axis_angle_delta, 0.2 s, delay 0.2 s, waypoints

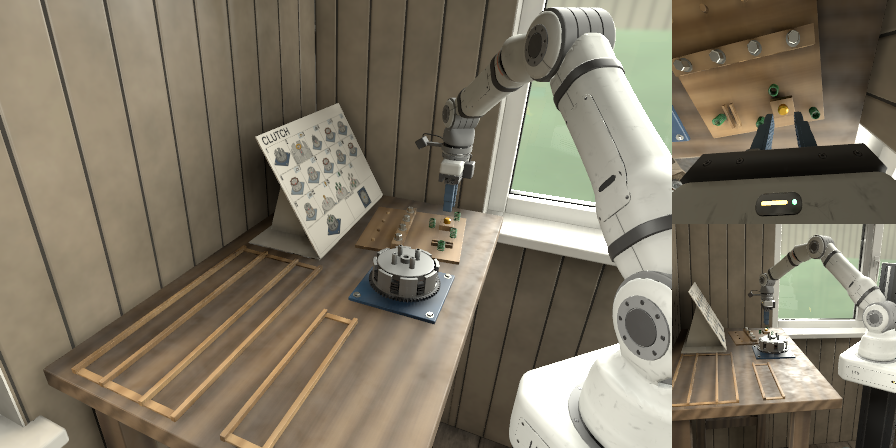R -76 -633 73, 0 0 -100, -71 -70 0, 29. Base. Camera 540 220 507, -31 -84 -44, -94 34 1

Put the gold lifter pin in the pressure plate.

position: -0.2 -0.2 -1.7; rotation: -0.50 0.70 -0.51 0.5
base: 0.0 0.0 0.1
